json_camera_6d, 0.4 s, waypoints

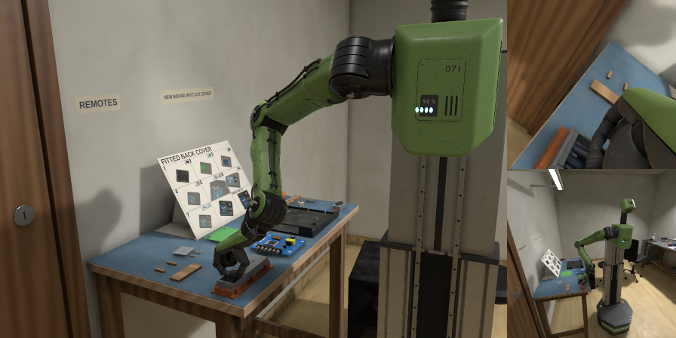R -58 278 1084, 2 97 22, -88 -9 47, 0, tips 18 41 103, 20 52 105, 6 45 63, -10 44 56. Base. Camera 534, -3 -98 -22
{"arm": {"position": [-0.058, 0.278, 1.084], "rotation": [-0.480, 0.205, -0.853, -0.877, -0.088, 0.472], "gripper": 0.000, "thumb": [0.018, 0.041, 0.103], "index": [0.020, 0.052, 0.105], "middle": [0.006, 0.045, 0.063], "ring": [-0.010, 0.044, 0.056]}, "base": [0.000, 0.000, 0.000]}

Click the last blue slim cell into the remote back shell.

{"arm": {"position": [-0.053, 0.285, 1.086], "rotation": [-0.478, 0.205, -0.854, -0.878, -0.086, 0.471], "gripper": 0.000, "thumb": [0.019, 0.047, 0.102], "index": [0.021, 0.044, 0.103], "middle": [0.006, 0.045, 0.063], "ring": [-0.010, 0.044, 0.056]}, "base": [0.000, 0.000, 0.000]}
